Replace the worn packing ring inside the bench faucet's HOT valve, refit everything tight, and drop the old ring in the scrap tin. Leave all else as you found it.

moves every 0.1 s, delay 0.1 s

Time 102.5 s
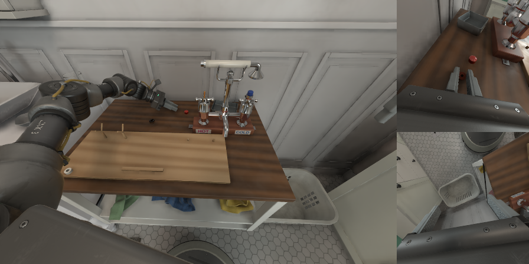C544 R614549313500600500404500527110e620483250 L468610416585553504505500400018e401555345 E516544

hold
hold
hold
hold
L500499500
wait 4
L500503499
L500505499
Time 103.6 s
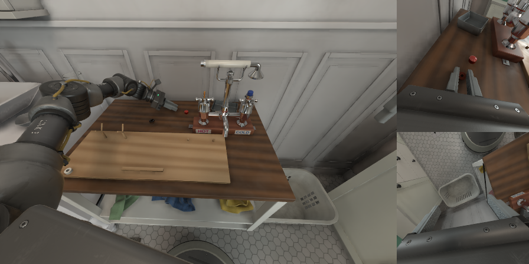C544 R614549313500600500404500527110e620483250 L468610416585553504505500400018e401555345 E516544

L500506500
L500504501
L500502500
hold
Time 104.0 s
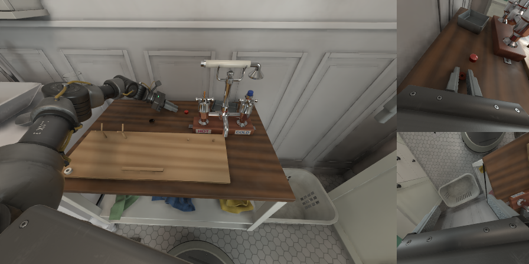C544 R614549313500600500404500527110e620483250 L468612416585553504505500400018e401556345 E516544

hold
hold
L500501500500500500510
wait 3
L500498499
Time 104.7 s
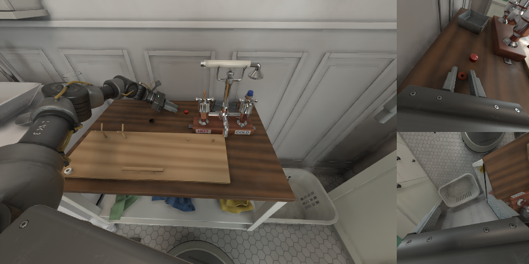C544 R614549313500600500404500527110e620483250 L468612416585553504505500400028e401556345 E516544

L500492499
L500481500500497500500
L501467500500494500500
L503456499500491500500
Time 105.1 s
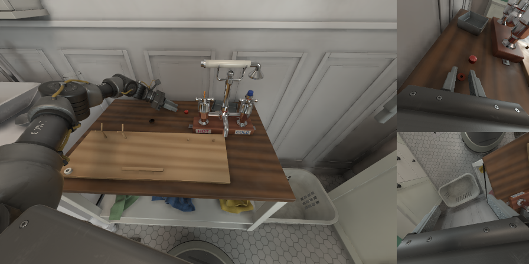C544 R614549313500600500404500527110e620483250 L468607416585553506507500400028e398553344 E516544

L505447498500490500500
L508446495500489500500
L511445492500487500500
L515448488500486500508
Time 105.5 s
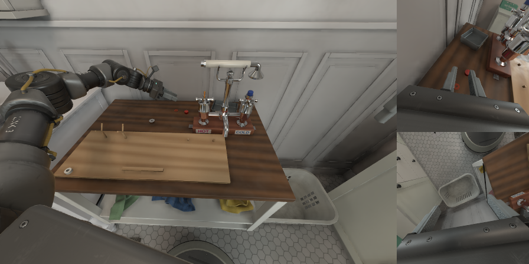C544 R614549313500600500404500527110e620483250 L471588415583553518521500402028e389544339 E516544

L519450484500486500500e484478487
L523455479500486500500
L528461475500486500500
L532468471500487500500
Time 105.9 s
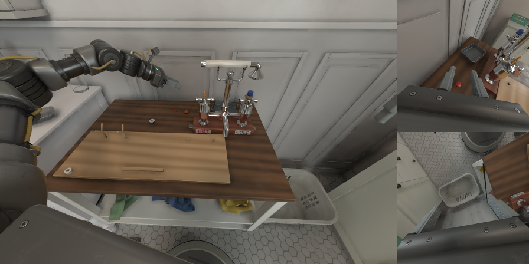C544 R614549313500600500404500527110e620483250 L477571410579553532537500407036e385538335 E516544

L535474468500487500500
L536481466500488500500
L538487464500488500500
L538492465500489500500e525478508
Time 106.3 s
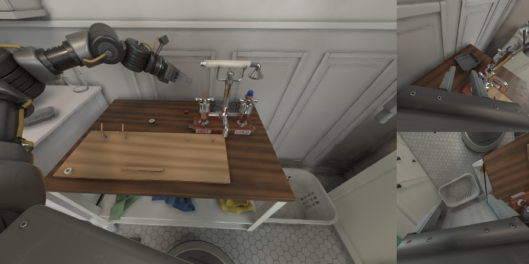C544 R614549313500600500404500527110e620483250 L492560396571553547555500416036e389530336 E516544

L536498467500489500500
L529507473500491500500
L518517483499493500500
L508523492499496500500
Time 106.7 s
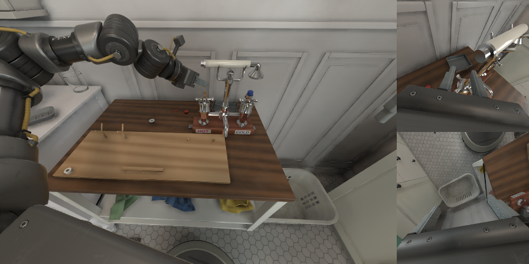C544 R614549313500600500404500527110e620483250 L504560385564553556565501424036e399524340 E516544

L502521498
L500514499
L500507499
hold
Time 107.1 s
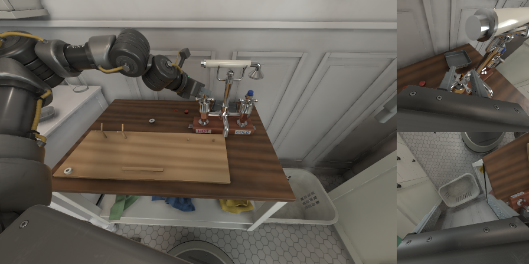C544 R614549313500600500404500527110e620483250 L505567383563553557567500426036e400527341 E516544

L500500500
hold
hold
hold
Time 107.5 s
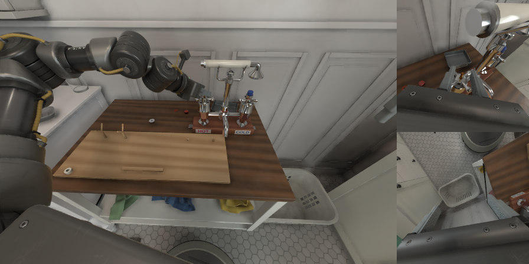C544 R614549313500600500404500527110e620483250 L505568383563553557567500426036e400527341 E516544

L500505500
L500510501
L500514501
L500513500
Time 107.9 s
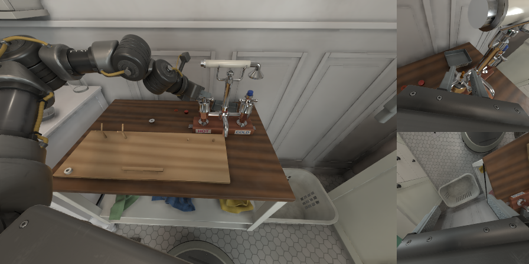C544 R614549313500600500404500527110e620483250 L505570384563553557567500426036e400529341 E516544

L500508500
hold
hold
L500500499500500500478
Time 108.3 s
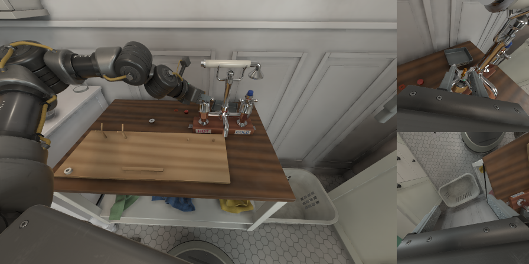C544 R614549313500600500404500527110e620483250 L505573384563553557567500426036e400531342 E516544

hold
hold
L500500500
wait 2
L500494500
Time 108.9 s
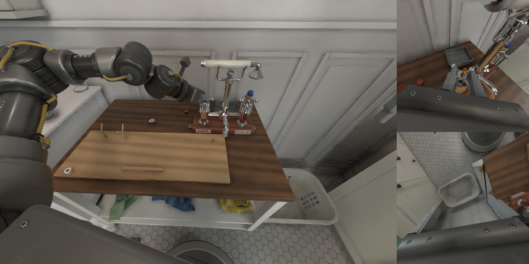C544 R614549313500600500404500527110e620483250 L505573384563553557567500426029e400531342 E516544

L500488500
L500481500
L500477500e501484496
L500475500e501482495
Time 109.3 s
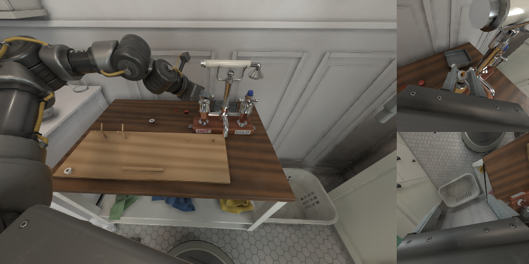C544 R614549313500600500404500527110e620483250 L505568384563553557567500426029e400529341 E516544

L499476500e500484495
L496477500501502500500e495489494
L490478503501503500500e487494492
L475485508500506500500e472506488
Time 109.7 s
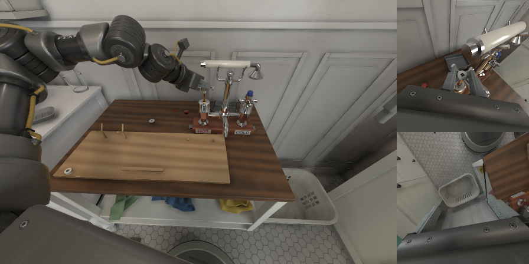C544 R614550313500600500404500527110e620483250 L504559384563553556566501425029e399523339 E516544

L461495512500508499500e460516483
L451509514500510499500
L449521514500511499500
L455535512500512500500
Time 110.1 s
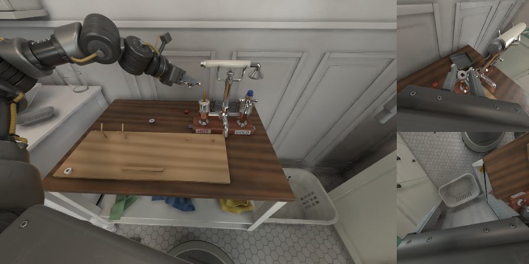C544 R614549313500600500404500527110e620483250 L487560389570553547556500417029e382531331 E516544

L464544510500512500500
L473552507500513500500
L479556505500514500500
L485559502500514500500e496525499
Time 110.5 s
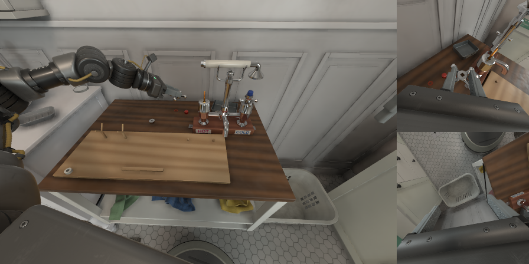C544 R614549313500600500404500527110e620483250 L476579392578553534541500409029e373544327 E516544

L489560500500513500500e501520502
L494557499501511500500e504521504
L497552499500510500500
L499539499500507500500
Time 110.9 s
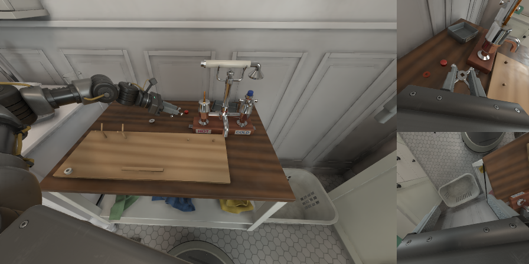C544 R614549313500600500404500527110e620482250 L473601392582553522526500403029e374551329 E516544

L499525499500504500500
L500512499
hold
hold
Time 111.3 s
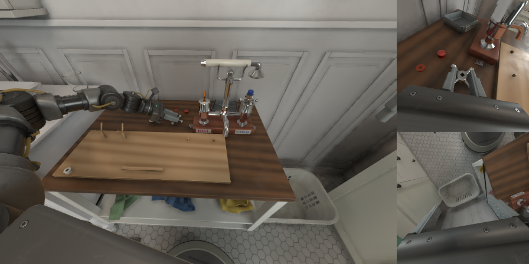C544 R614549313500600500404500527110e620482250 L472607392583553519522500402029e376554330 E516544

hold
L500500500500501500500
L500501500
L500503500
L500504500
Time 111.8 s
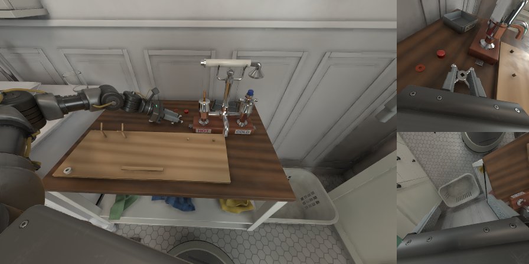C544 R614549313500600500404500527110e620482250 L473607392583553518521500402029e376554330 E516544

L500504500
hold
hold
L500500500
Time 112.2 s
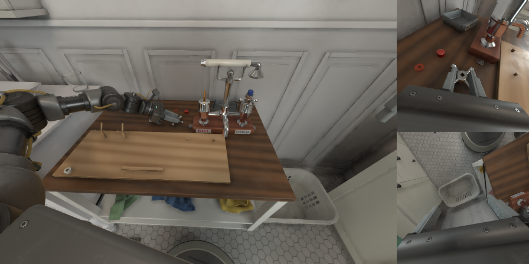C544 R614549313500600500404500527110e620482250 L473609392583553518521500402029e376555330 E516544

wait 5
L500500500500500500510
L499500500500500500508
hold
hold
L500497499
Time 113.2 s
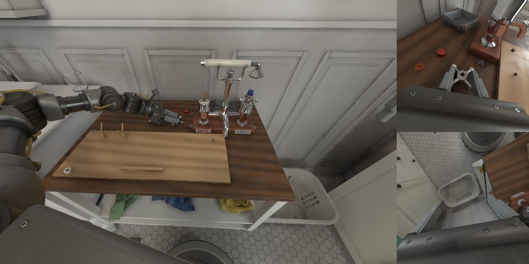C544 R614549313500600500404500527110e620482250 L472609392583553518521500402037e376555330 E516544

L501492499
L501483500
L501470500
L502458499500501500500
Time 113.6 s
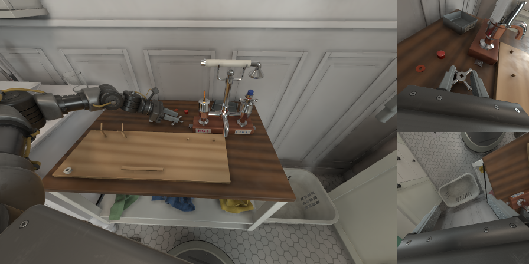C544 R614549313500600500404500527110e620482250 L472605392583553518521500402037e375552329 E516544

L504449498500502500500
L507445498
L511445497500502501500
L516445495500503500526
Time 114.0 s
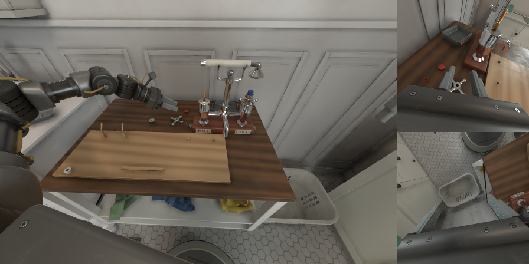C544 R614549313500600500404500527110e620482250 L474588391583553517520500402037e375546329 E516544

L522447494500503500500e513472506
L528451492500502500500
L536458490500502500500
L543468488500502500500
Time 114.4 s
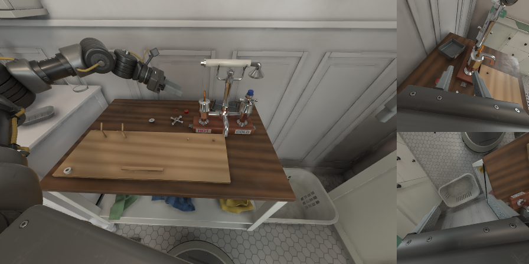C544 R614549313500600500404500527110e620482250 L483566389584553514517500401059e382534332 E516544

L549479487500502500500
L548490487500502500500
L540504488
L527515492500501500500
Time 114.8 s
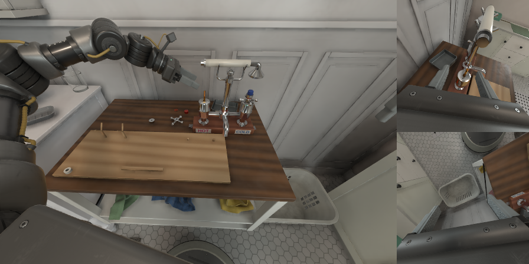C544 R614549313500600500404500527110e619482250 L499558384584553512514500401063e390531337 E516544

L513527496
L504531499
L499527500
L500517500
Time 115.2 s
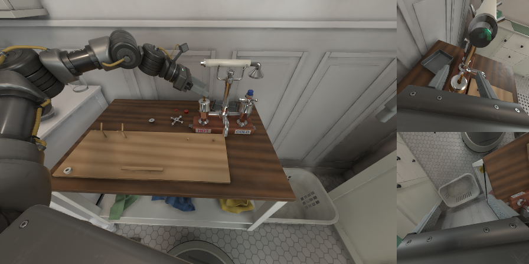C544 R614549313500600500404500527110e620482250 L506568382584553511514500401063e394536340 E516544

L500508500
hold
hold
hold
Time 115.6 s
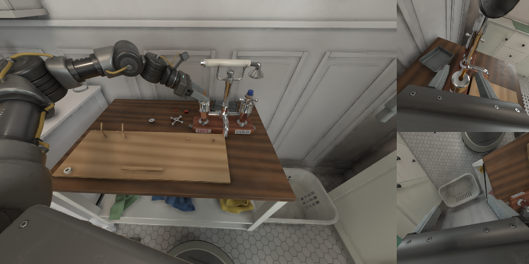C544 R614549313500600500404500527110e619482250 L506571383584553511513500401063e394537340 E516544

L499505500
L499510500
L500518500e500506501
L500522500
L500521499
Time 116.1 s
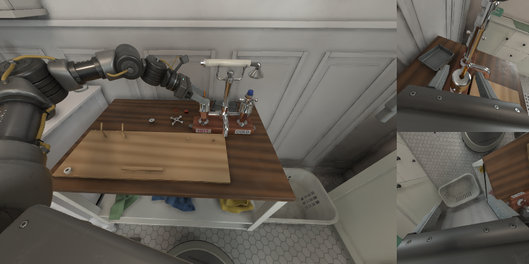C544 R614549313500600500404500527110e620482250 L506575383584553511514500401063e394539341 E516544

L500516499
hold
L500503500
hold
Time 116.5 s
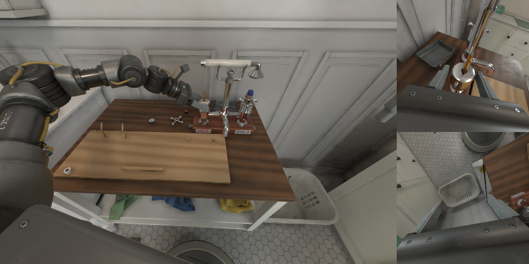C544 R614549313500600500404500527110e620482250 L506581382584553511513500401063e394542341 E516544

L500500500500500500472
hold
hold
hold
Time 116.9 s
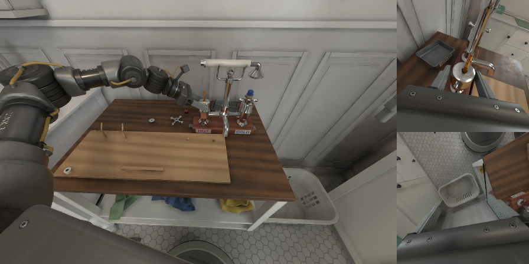C544 R614549313500600500404500527110e620482250 L506582383584553511513500401051e394542341 E516544

hold
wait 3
L500493500
L500485500
L500475500
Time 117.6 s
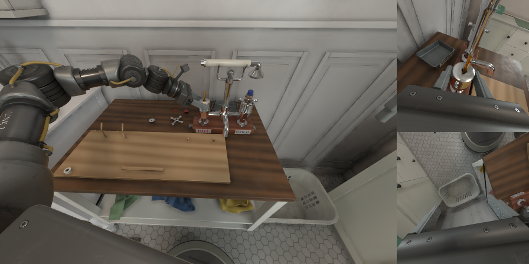C544 R614549313500600500404500527110e620482250 L506579383584553511513500401050e394541341 E516544

L500468499
L500464499
L500464500
L500465500
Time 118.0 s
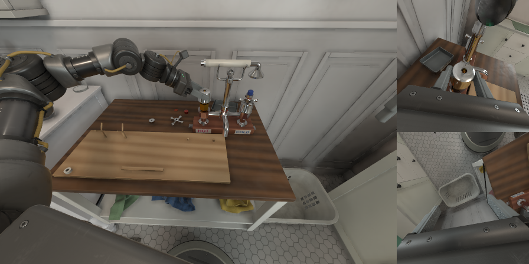C544 R614549313500600500404500527110e620482250 L506568382584553511514500401050e394536340 E516544

L499466501
L492470504500501500500
L482477510
L467488518e487493491
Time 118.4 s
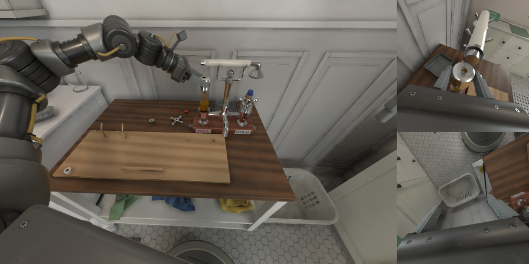C544 R614549313500600500404500527110e619482250 L503555384584553511513500401050e394529339 E516544

L456497524500501499500e483496489
L449503528e483501490
L448507529500502500500
L448511529
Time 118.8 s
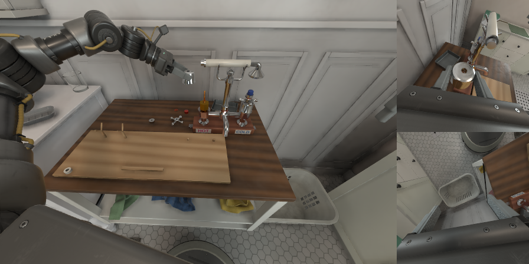C544 R614549313500600500404500527110e620482250 L485555394584553509511500401050e388529335 E516544

L450515528500502500500
L451520527
L453525526500501500500
L456532524500501501500
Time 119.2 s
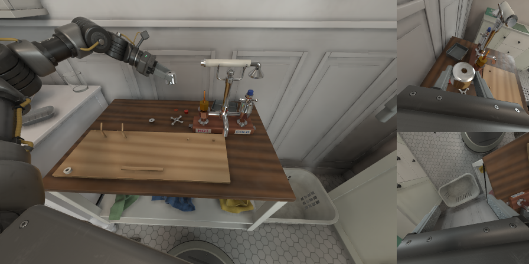C544 R614549313500600500404500527110e620482250 L468561403585552508509500400050e386530334 E516544

L460537522500502501500
L466543519
L471548516500502500500
L477554512
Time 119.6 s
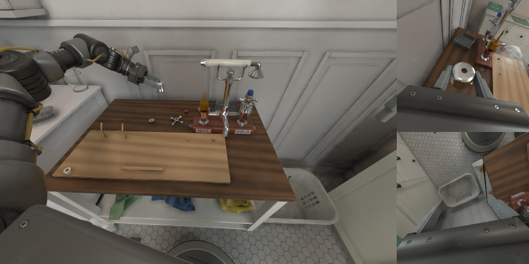C544 R614549313500600500404500527110e619482250 L452579412585553505506500400050e389536338 E516544

L482556509500501500500
L488554506500501500500
L493549503
L497537501
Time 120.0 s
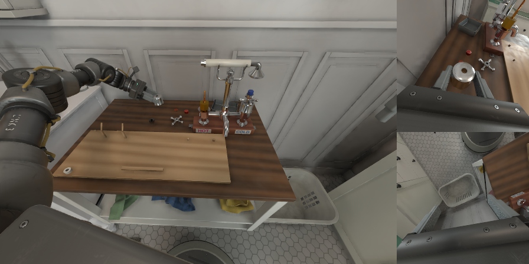C544 R614549313500600500404500527110e620482250 L446600415585553503504499400050e393548341 E516544

L499524500
L499511500
hold
hold
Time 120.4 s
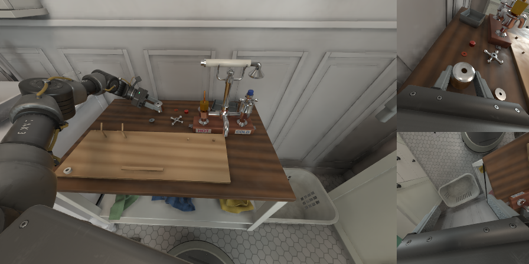C544 R614549313500600500404500527110e620482250 L446606415585553504505500400050e393552342 E516544

L501499500500501500500
hold
hold
hold
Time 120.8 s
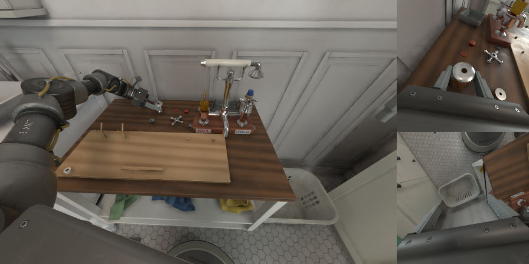C544 R614549313500600500404500527110e619482250 L446606415585553503504500400050e394552342 E516544

L500500499
L500502499
L500503500
L500504500
L500503500
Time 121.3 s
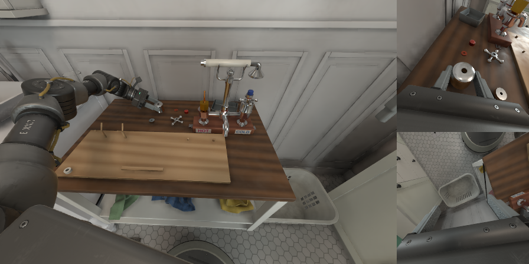C544 R614549313500600500404500527110e620482250 L446607415585553503504500400050e394552342 E516544

hold
hold
L500501500500500500513
hold
hold
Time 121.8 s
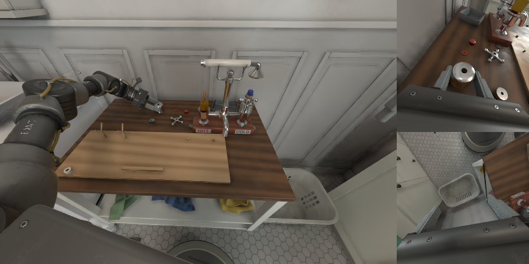C544 R614549313500600500404500527110e619482250 L446607415585553503504500400050e394553342 E516544

hold
hold
hold
L500496500
L500490500
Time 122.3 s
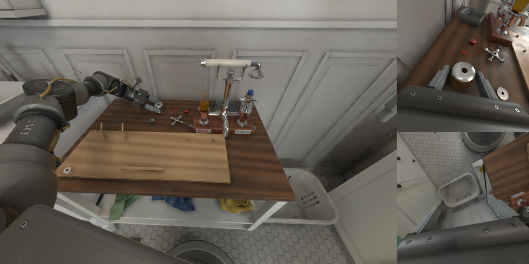C544 R614549313500600500404500527110e620482250 L446608415585553503504500400063e394553342 E516544

L500478499
L501464499500502500500
L503453496500506500500
L508445494500509500500
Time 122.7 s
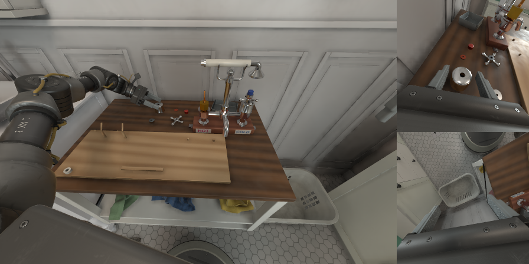C544 R614549313500600500404500527110e620482250 L446600415585553503503500400063e393548341 E516544

L516443490500511501500
L522446487500512501500
L530451482500513500491
L536457479500513500500
